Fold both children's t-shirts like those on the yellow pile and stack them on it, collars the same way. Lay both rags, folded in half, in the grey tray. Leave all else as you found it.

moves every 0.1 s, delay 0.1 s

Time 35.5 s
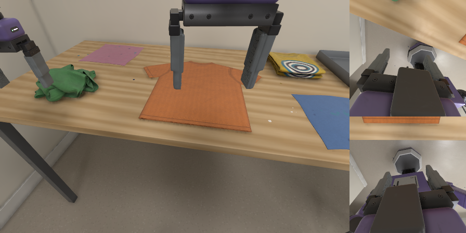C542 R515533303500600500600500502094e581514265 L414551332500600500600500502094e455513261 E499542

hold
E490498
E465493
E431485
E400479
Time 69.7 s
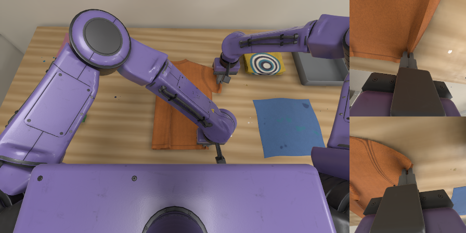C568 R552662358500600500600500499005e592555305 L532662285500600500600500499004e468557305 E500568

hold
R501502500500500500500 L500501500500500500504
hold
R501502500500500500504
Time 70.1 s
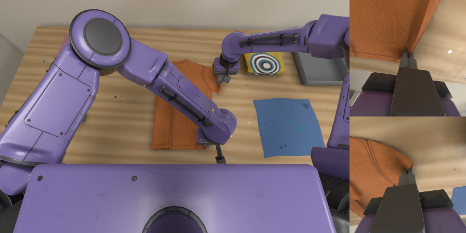C568 R552662358500600500600500499004e592555305 L532662285500600500600500499004e468557305 E500568

hold
hold
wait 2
R499495500500500499500 L500498500500500498500e494503503
R498489500500500498500 L499495500500500497500e489503505
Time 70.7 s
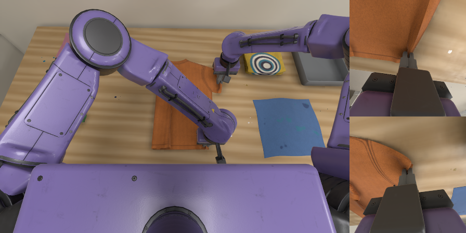C568 R552662357500600500600500499004e592554305 L532662285500600500600500499004e468557305 E500568

R496482500500500497500 L499492500500500496500e486503506
R494479500500500497500 L498490500500500496500e485503506
R491478499500500497500 L498490499500500496500
R490479500500500496500e493489500 L498491500500500495500
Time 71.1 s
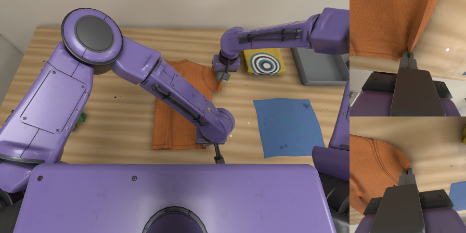C568 R551657357503600500600497499004e591551304 L532660285504600500600496499004e464557307 E500568

R487479500499500495500 L498491500500500493500
R484478500499500494500 L497491501499500490500
R479476500500500493500 L495490500499500489500
R475475500500500492500 L493490500499500488500
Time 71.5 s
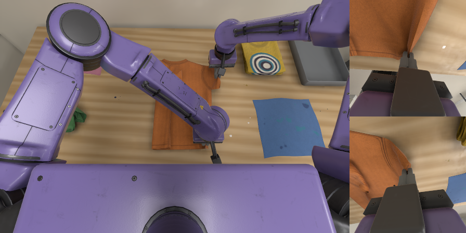C568 R546649357509600500600491498004e585546305 L530657285513599500599487499004e457556309 E500568

R471476500500500492500 L493490500500500487500
R469478500500500492500 L493492500500500487500
R468483501500500492500 L493493500500500487500e469503504
R468488500500500492500 L493495499500500487500e468507504
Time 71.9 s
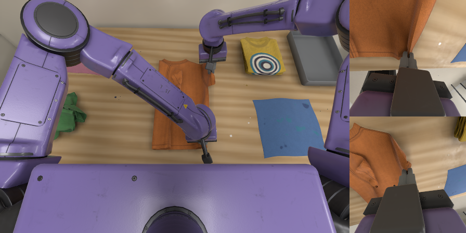C568 R538643357516599500599484498004e578543306 L529654286525597500597475499004e450555310 E500568

R468493501500500492500 L493497499500500487500
R468498500500499492500e462507505 L493499499499500487500
R468503500500499491500e461513505 L493500499499500487500
R468506500500500491500 L493500500500500487500
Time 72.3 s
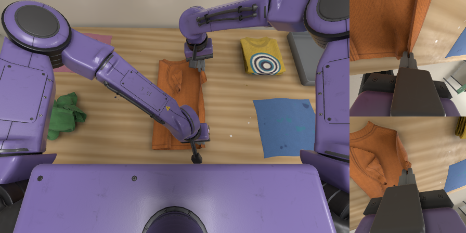C568 R528640358525597500597475499004e566542307 L526653285539592500592461499004e440557311 E500568

R468508501500500491500 L494500500500500487500
R468510501500500492500 L494500500500500486500
R470511500500500492500 L494500499500500486500
R472512500500500492500 L494500500500500486500
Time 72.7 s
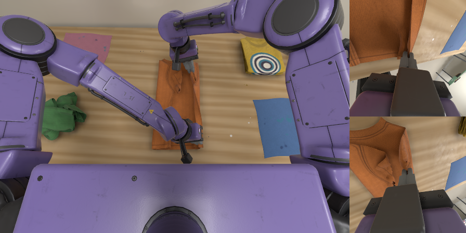C568 R516643358536593499593464499004e549549308 L524653285554584499584446499004e426565310 E500568

R474514500500500492500 L495501500500500487500
R476516500500500493500 L495502500500500488500
R478520500500499494500e474535495 L496504500500500488500
R480522500501499495500e479541497 L496506500500500488500
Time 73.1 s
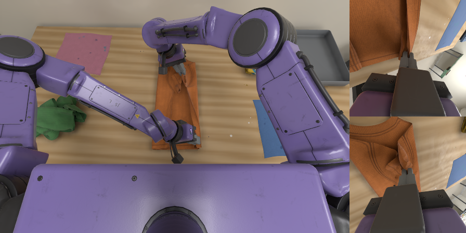C568 R508648358543590499590457499004e538559307 L523653285565576499576435499004e415574307 E500568

R482526500501499495500e480547494 L496508500500500488500e480521488
R484526500501500495500e478548490 L496509500500500489500e474530482
R489520500 L497507500500500492500e479523485
Le485519488
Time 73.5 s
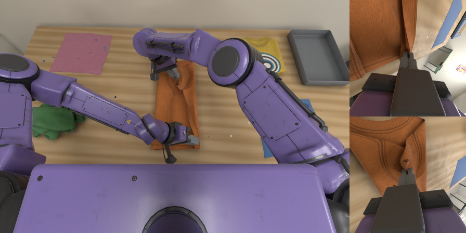C568 R503656358548588499588452499004e531574304 L521656285573568499568427499004e407583302 E500568

hold
R500501500500500500500
hold
hold
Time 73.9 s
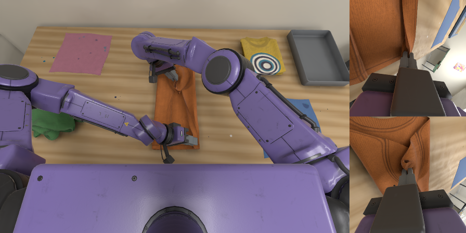C568 R502657358548588500588452499004e530576304 L521656285574567499567426499004e405585301 E500568

hold
hold
hold
hold
hold
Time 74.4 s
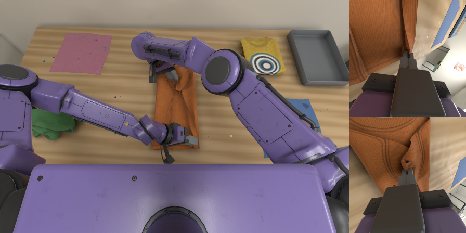C568 R502657358548588500588452499004e530576304 L521656285574567499567426499004e405585301 E500568

hold
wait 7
R501500500500500500520 L500500500500500500528
hold
hold
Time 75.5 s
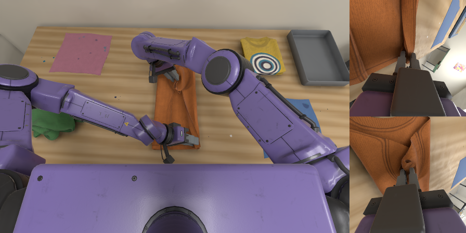C568 R503657358548588500588452499024e531576304 L521656285574567499567426499032e405585301 E500568

hold
R499500500 L499500500
R496501500500500503500 L496501500500500501500
R492502500500500507500 L492501500
R489501500500500509500 L489502500500500502500
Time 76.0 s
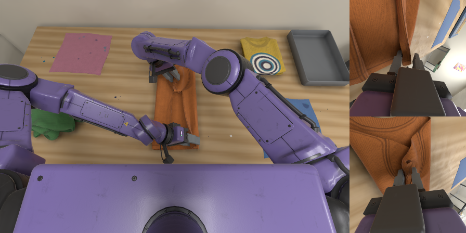C568 R502658358546589500589454499024e531575304 L520657285574567499567426499032e405584301 E500568

R486501500500500510500 L486501500500500502500
R484500500500500510500 L484501500500500502500
R482500500500500511500 L482500500500500503500
R478500500500500513500 L479498500500500506500
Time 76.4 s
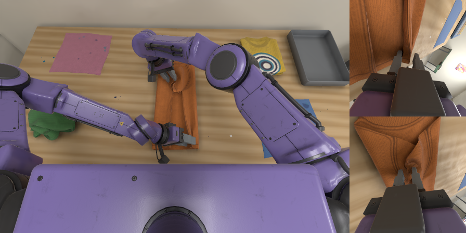C568 R497658358536593499593464499024e533573305 L515657286572569500569428499032e401582299 E500568

R475499500500500515500 L477496500500500509500
R474498500500500517500 L475493500500500511500
R478496500500499517500 L475490500500501513500
R488493499500496514500e524486510 L476487500502504514500
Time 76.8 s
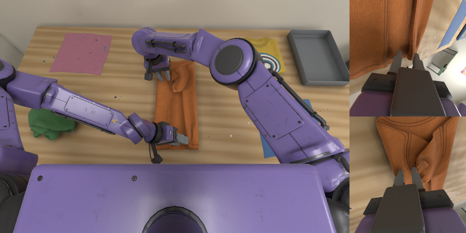C568 R489658358520598500598480499024e536570306 L508655285565576500576435499032e400572300 E500568

R499487496500493511500 L477485501504507515500
R511480493500490508500 L479483501505509516500e525435506
R518473489499489507500 L480482501505510516500e531431502
R524469486499488506500 L480481501506511516500e536429497
